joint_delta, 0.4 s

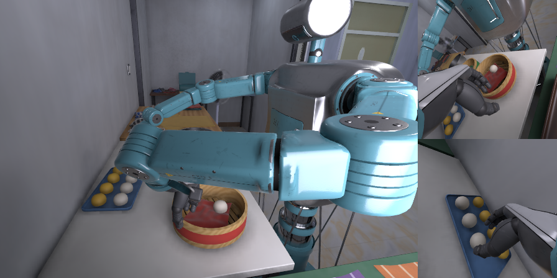R joints 87 27 -101 57 87 -35 7, 670 -180 860, -1 1 -100, 90 44 0, 57, tips 14 11 125, 21 82 125, 4 83 125. L joints 92 45 -92 76 125 -84 -93, 486 230 948, 0 0 -100, 50 87 0, 40, tips 15 -20 124, 21 -75 125, 4 -75 125. Torso joints 303. Base. Camera 510 601 1274, -18 -92 -36, -98 18 3

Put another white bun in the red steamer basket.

R427440556344566522340501t500500500i500500500m500500500 L500500500500500500500501t500500500i500500500m500500500 B500500500
